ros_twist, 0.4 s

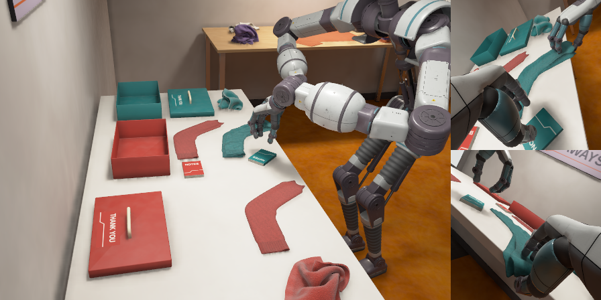R 525 -168 11, 48 14 -87, 83 24 50, 44, tips 22 24 153, 29 88 155, 6 88 155. L 651 99 92, 1 -1 -100, -34 94 -1, 41, tips 21 -28 153, 30 -88 155, 6 -89 154. Base. Camera 1267 1401 789, -29 -83 -47, -95 32 2

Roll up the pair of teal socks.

right_twist: {linear: {x: -0.009, y: -0.003, z: 0.005}, angular: {x: 0.00, y: 0.00, z: 0.00}}
right_gripper: {position: 0.031}
right_thumb: {thumb_x: 0.000, thumb_y: 0.016, thumb_z: 0.000}
right_index: {index_x: 0.000, index_y: -0.010, index_z: 0.000}
right_middle: {middle_x: 0.000, middle_y: -0.013, middle_z: 0.000}
left_twist: {linear: {x: 0.000, y: 0.000, z: 0.000}, angular: {x: 0.00, y: 0.00, z: 0.00}}
left_gripper: {position: 0.041}
left_thumb: {thumb_x: 0.000, thumb_y: 0.000, thumb_z: 0.000}
left_index: {index_x: 0.000, index_y: 0.000, index_z: 0.000}
left_middle: {middle_x: 0.000, middle_y: 0.000, middle_z: 0.000}
cmd_vel: {linear: {x: 0.000, y: 0.000}, angular: {z: 0.000}}
